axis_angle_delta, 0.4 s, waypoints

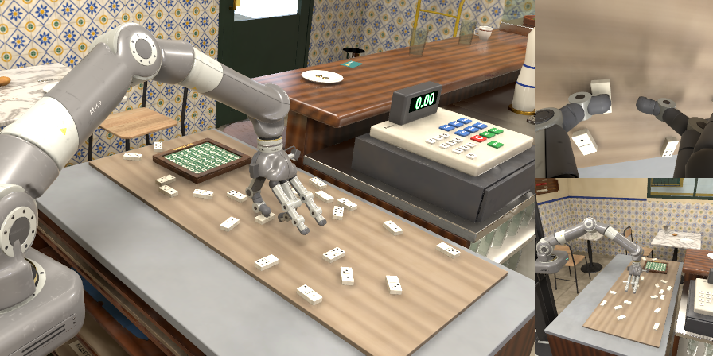R 755 -51 33, -3 -17 -99, -19 -97 17, 32, tips 0 -29 158, 30 124 157, 0 26 160, -30 124 157. Base. Camera -306 -677 738, 76 47 -44, 55 -83 7

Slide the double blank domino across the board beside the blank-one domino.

position: -0.1 0.3 0.1; rotation: 0.02 0.98 0.19 0.4; gripper: 3.4; thumb: 0.0 -0.2 0.1; index: 0.0 0.0 0.0; middle: 0.0 0.0 -0.1; ring: 0.0 0.0 0.0
base: 0.0 0.0 0.0
